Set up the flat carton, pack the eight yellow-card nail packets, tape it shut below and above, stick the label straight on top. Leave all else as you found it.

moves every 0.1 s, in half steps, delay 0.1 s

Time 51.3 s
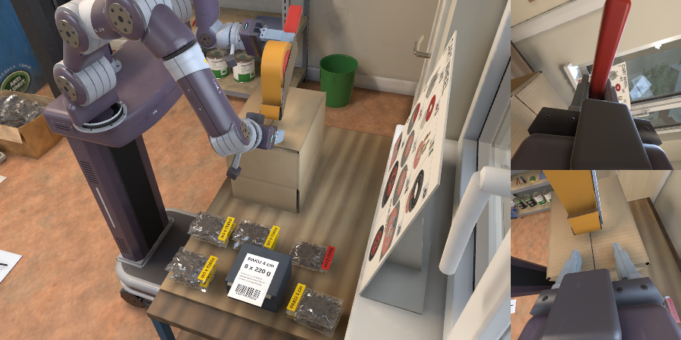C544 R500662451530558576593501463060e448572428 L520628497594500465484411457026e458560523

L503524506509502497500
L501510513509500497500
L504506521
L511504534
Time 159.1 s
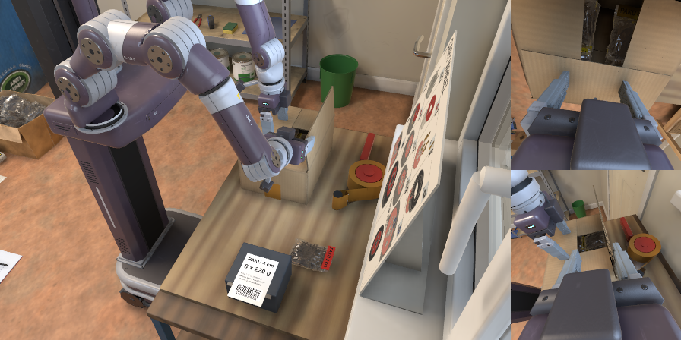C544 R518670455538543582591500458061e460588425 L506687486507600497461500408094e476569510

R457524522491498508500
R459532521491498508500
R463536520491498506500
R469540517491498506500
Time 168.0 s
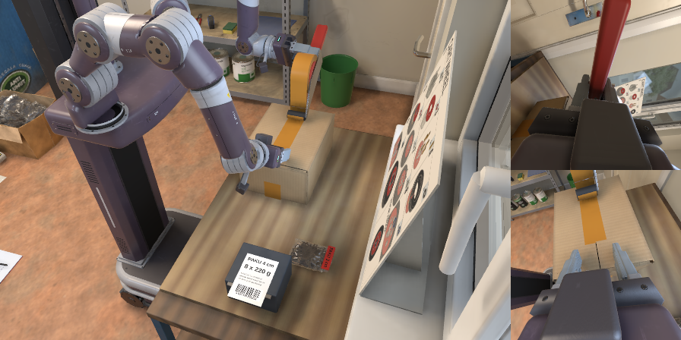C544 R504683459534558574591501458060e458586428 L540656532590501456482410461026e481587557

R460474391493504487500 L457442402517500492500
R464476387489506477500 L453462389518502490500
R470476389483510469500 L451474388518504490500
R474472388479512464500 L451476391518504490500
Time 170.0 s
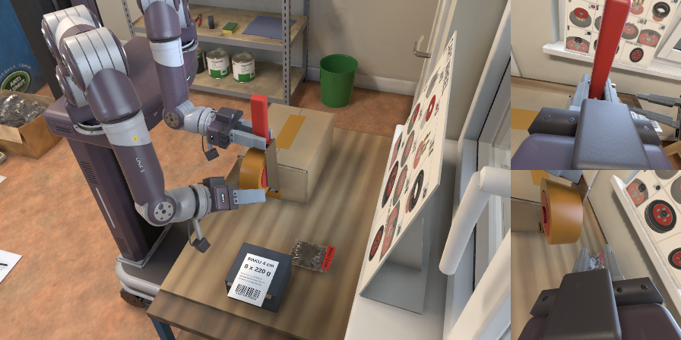C544 R494670407579542544561437452028e432583406 L500655437591506460460496408026e443588486

L501496504
hold
R499498504 L501496504
L503496506
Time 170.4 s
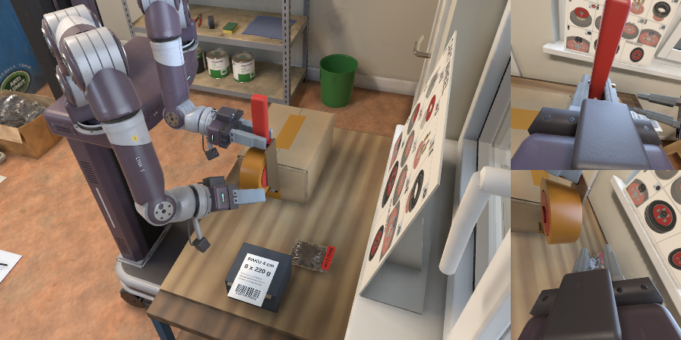C544 R494670407579542544561437452028e432583406 L501655437591506460460496408026e443588486

hold
hold
L497496503
hold
L500496508501498499500
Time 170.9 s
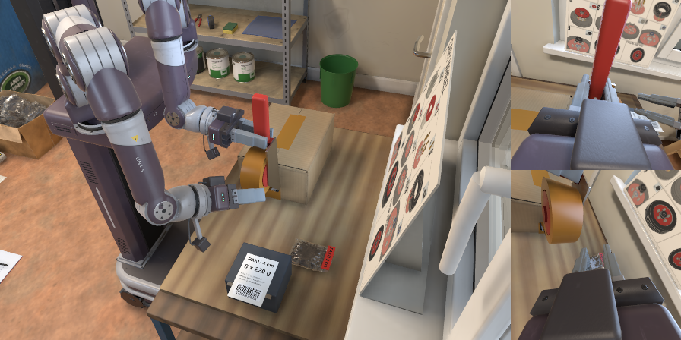C544 R494670407579542544561437452028e432583406 L501655438591506460460496408026e443587486

L506494520507496496500
L507482524507496496500
L506464520
L507452521500498500500
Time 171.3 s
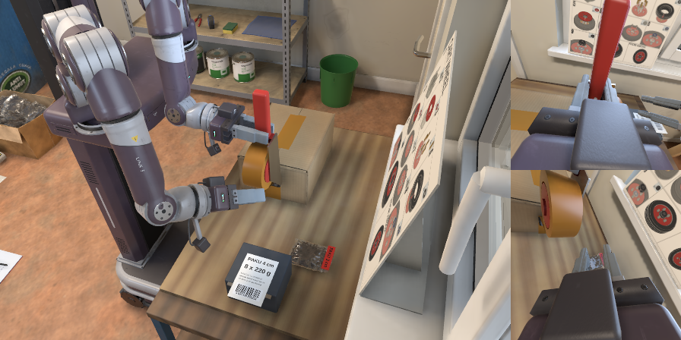C544 R494670407579542544561437452028e432583406 L502652440592506462462498408027e443586487

L508448526496500501500
L512452538487500504500
Re497506506 L519462554479498507500e507478521
L525474565472498511500
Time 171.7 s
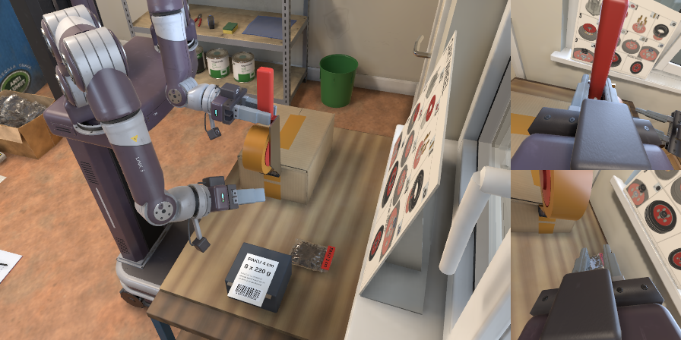C544 R494670407579542545561437452028e431583407 L505642447592506461462483409027e445575496

L531486574466498514500
L533498582465498515500
L535510587462498515500
L536520591465498515500
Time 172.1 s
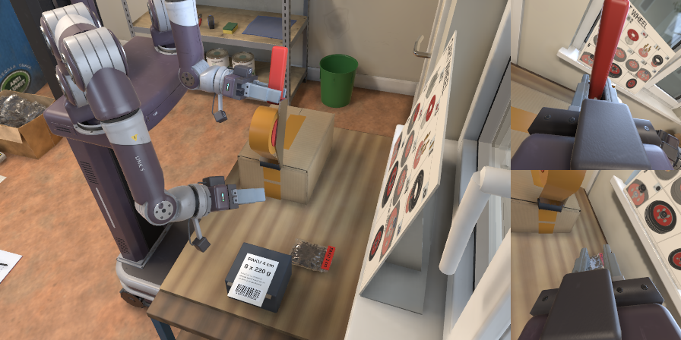C544 R494670407579542545561437452028e431583407 L510641461591506459465456417027e449572502

L539528596466498514500
L540532604469498514500
L542536608473498513500
L543536609477498511500
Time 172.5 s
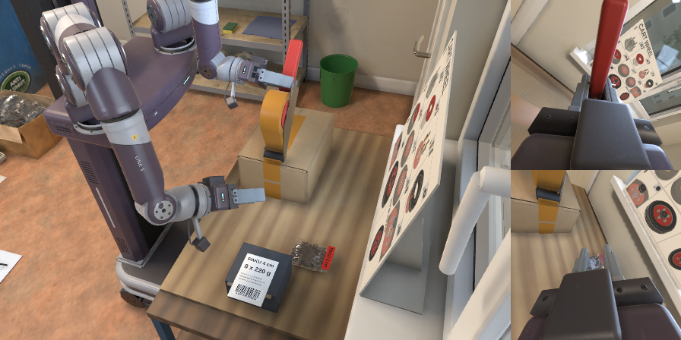C544 R493670408579542544561437452028e431583407 L519646481590504457472430435027e459575511

R500498503 L542534605483498508500
R490498487492506494500 L540532604484498507500
R473496456475514483500 L540530604486498506500
R462496433463518477500 L540526604487498507500
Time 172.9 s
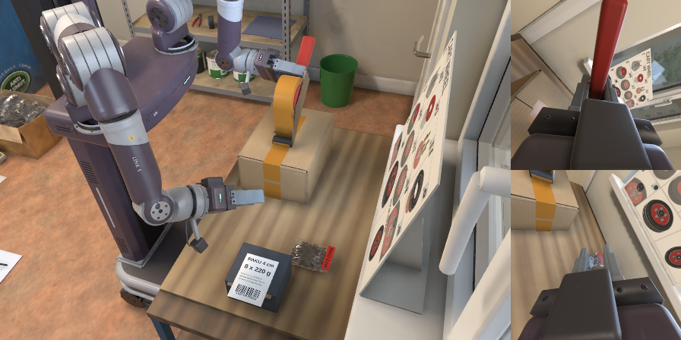C544 R492670405582542540557432454028e430583407 L528652502590503456478417449027e474582526

R458496429459520476500 L539524602489498506500
R458500429461520477500 L539520599491498503500
R460508430465520479500 L540518598494498503500
R462518433466518480500 L540516595494498503500
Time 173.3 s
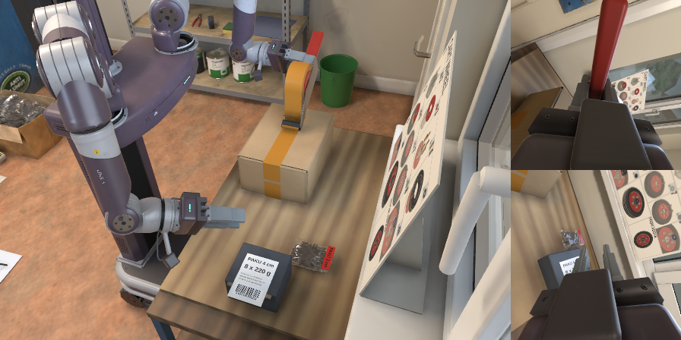C544 R484670389592535516538413469028e421585404 L537657524590502456482411459027e483587547

R462526436470516481500 L539516594496496501500
R462532439473514484500 L536516588496496501500
R462538442476512487500 L531516579494498503500
R464540443477512486500 L526518569494498503500
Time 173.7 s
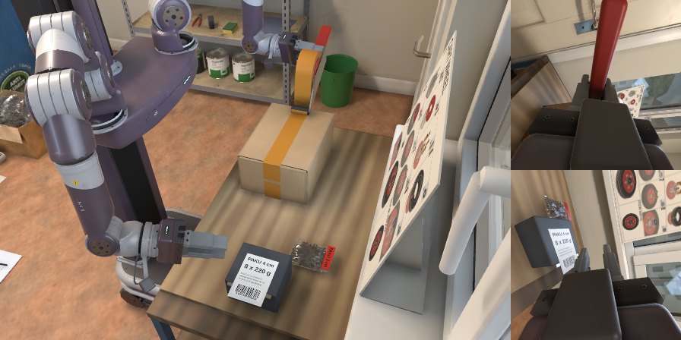C544 R475678374597523499522403487028e413599396 L545661545590502456486406468027e485593568

R462542445477512486500 L522520557493498504500
R469532457482510490500 L517526540491498506500
R485516479 L510532524486498506500
R494502494499504499500 L501536510483500506500
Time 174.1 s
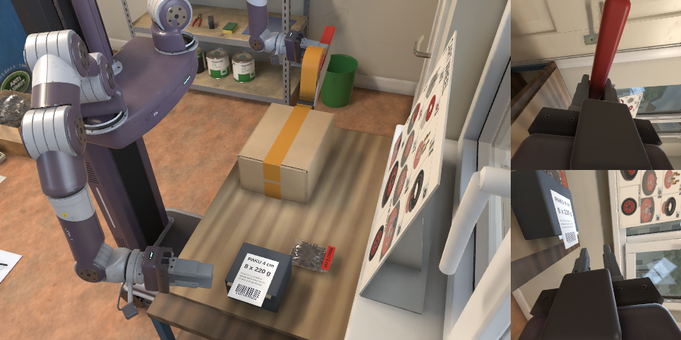C544 R469684366598515491515401498028e409610393 L549667554590502456489404473026e486597574

R499498501 L494536497487500504500
L493538493
L494546494494500503500
L496550496490500504500
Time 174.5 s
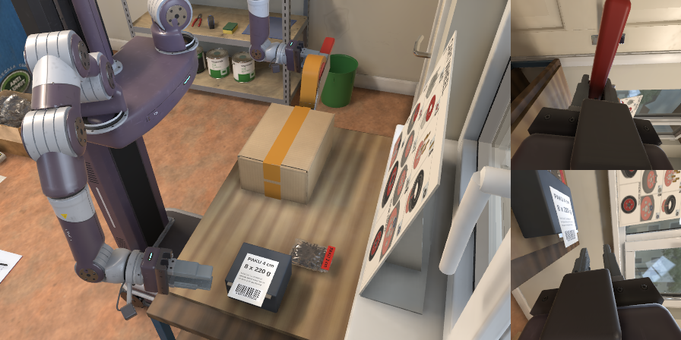C544 R469684366598515490515401498028e408610393 L549676554590501456491403478026e488606575

L496552496490500504500
L499542504
L504526518493500504500
L511508534
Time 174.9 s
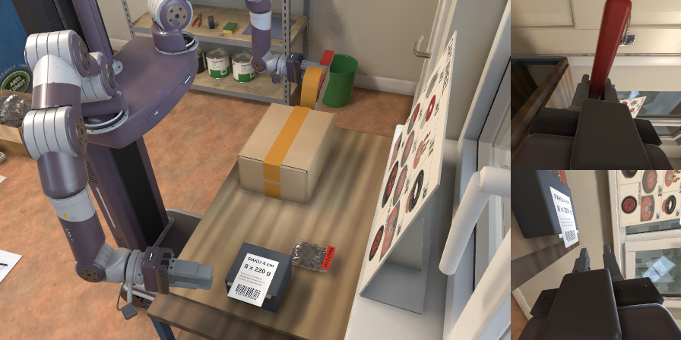C544 R469684366598515490515401498028e408610393 L550686555590501456492402482026e490617577

L517498545
L514492540
L506494520
L500496506
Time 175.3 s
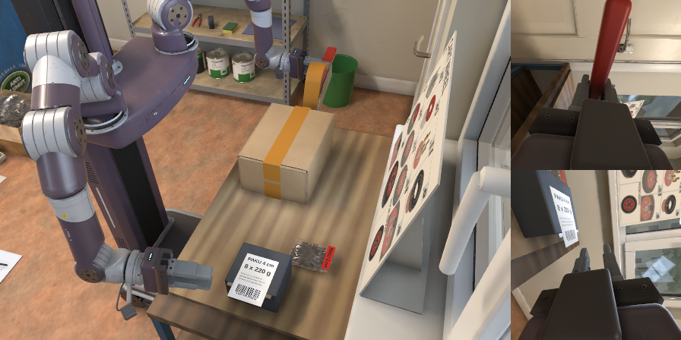C544 R469684366598515490515401498028e408610392 L553687563590501456493402483026e489619581

L497496500497500500500
hold
hold
hold
hold
